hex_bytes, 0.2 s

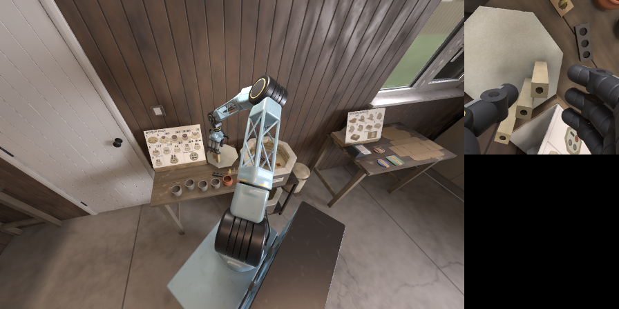R -105 823 868, 0 100 1, -49 1 -87, 56, tips 0 -40 176, 30 38 178, 0 39 178, -30 38 178. Base. Head -52 46. Camera 1032, 0 72 69, 100 0 0

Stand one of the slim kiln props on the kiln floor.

7BF7F988380180180FAED8008378008007DB8018007C87FF8007DB801800800800800800
